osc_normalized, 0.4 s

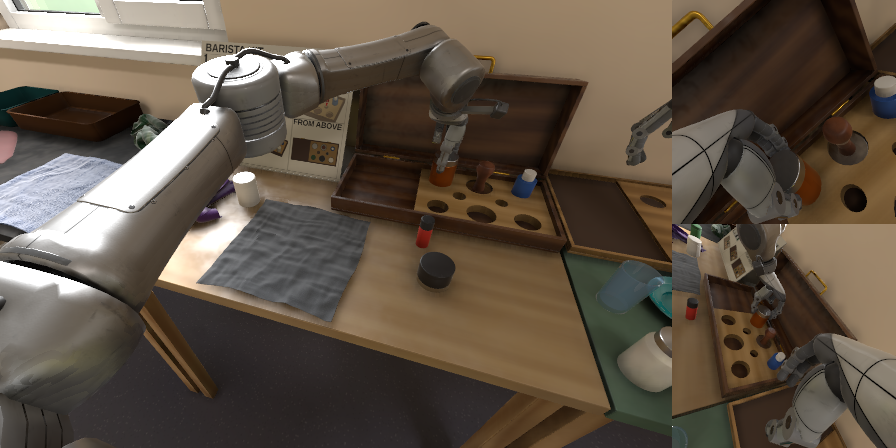R 659 -329 194, 0 0 -100, 73 68 0, 52, tips 13 16 134, 26 84 135, 7 85 136, -11 43 71. L 794 -34 80, 0 0 -100, -99 15 1, 46, tips 13 -19 134, 26 -81 136, 7 -81 136, -11 -46 60. Base. Head 17 41. Camera 137 23 430, 71 22 -66, 29 -96 0

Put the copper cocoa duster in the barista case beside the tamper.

[0.000, 0.000, 0.000, 0.000, 0.000, 0.000, 0.00, 0.000, 0.000, 0.000, 0.000, 0.000, 0.000, 0.000, 0.000, 0.000, 0.000, 0.000, 0.000, -0.001, 0.003, -0.022, 0.000, 0.000, 0.000, 0.40, 0.000, 0.006, 0.000, 0.000, 0.000, 0.000, 0.000, 0.000, 0.000, 0.000, 0.000, 0.000, 0.000, 0.000, 0.000, 0.000, 0.000]
